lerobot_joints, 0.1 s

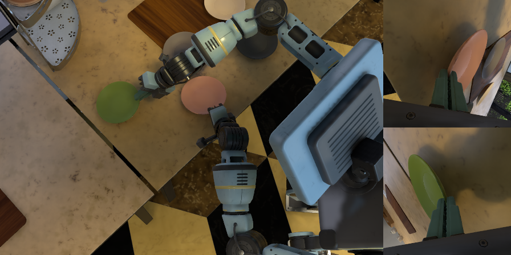R joints -47 129 68 85 -107 33 -57, 728 -330 806, 69 17 -70, -68 -15 -71, 2. L joints 104 -10 -78 83 -131 59 -66, 483 -276 806, 28 -67 -69, 27 -64 72, 2. Torso joints 273. Camera 518 232 2097, 2 -33 -94, -100 -2 -2
{"right_j1.pos": -46.7, "right_j2.pos": 128.5, "right_j3.pos": 67.9, "right_j4.pos": 84.8, "right_j5.pos": -106.9, "right_j6.pos": 32.8, "right_j7.pos": -56.6, "right_grip.pos": 2, "left_j1.pos": 103.8, "left_j2.pos": -10.2, "left_j3.pos": -78.0, "left_j4.pos": 82.8, "left_j5.pos": -130.9, "left_j6.pos": 59.1, "left_j7.pos": -65.8, "left_grip.pos": 2, "t1.pos": 273.5}

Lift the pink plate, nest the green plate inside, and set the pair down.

{"right_j1.pos": -44.4, "right_j2.pos": 124.2, "right_j3.pos": 71.6, "right_j4.pos": 87.0, "right_j5.pos": -97.1, "right_j6.pos": 34.3, "right_j7.pos": -70.1, "right_grip.pos": 0, "left_j1.pos": 106.3, "left_j2.pos": -9.5, "left_j3.pos": -74.9, "left_j4.pos": 80.9, "left_j5.pos": -129.0, "left_j6.pos": 58.0, "left_j7.pos": -67.5, "left_grip.pos": 0, "t1.pos": 274.1}
